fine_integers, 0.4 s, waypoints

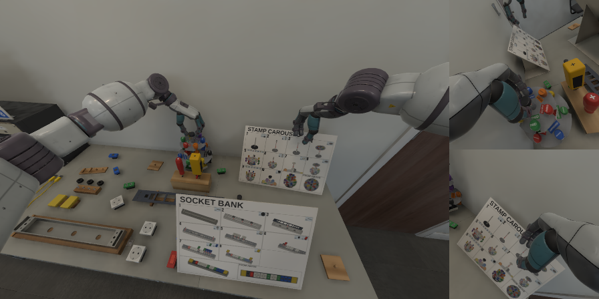R 687 -318 1088, -1 0 -100, 100 8 -1, 35, tips 21 30 153, 34 86 155, 9 86 155. L 815 165 1015, 0 0 -100, -8 100 0, 31, tips 23 -32 153, 34 -83 154, 9 -84 154. Base. Head 0 42. Camera 197 -1 1457, 74 0 -67, 0 -100 0
68731,-31794,108756,-21201,-23016,115,3524,2147,3032,15296,3392,8573,15479,925,8618,15461,81501,16519,101465,1259,-31346,-23,3109,2259,-3183,15273,3369,-8274,15432,880,-8390,15382,0,0,0,-5,7341

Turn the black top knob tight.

68675,-31702,108791,-21206,-23021,118,3536,2157,3018,15332,3395,8608,15481,925,8648,15467,81237,16460,101464,10112,-29727,89,3331,2203,-3180,15327,3359,-8499,15505,879,-8511,15460,-8,-22,1,-9,7337
